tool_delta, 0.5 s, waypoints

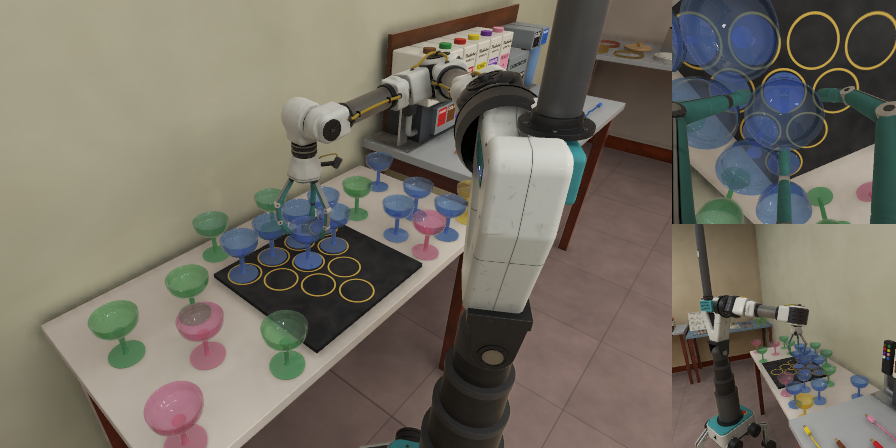R -72 645 974, 0 100 0, -21 0 -98, 86, tips 0 -49 199, 43 24 199, -42 25 199. Base. Camera 771, 0 55 84, 100 0 0

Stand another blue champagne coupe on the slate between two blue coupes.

R500499504500500500499t500499500i501500500m500501500 B500500500
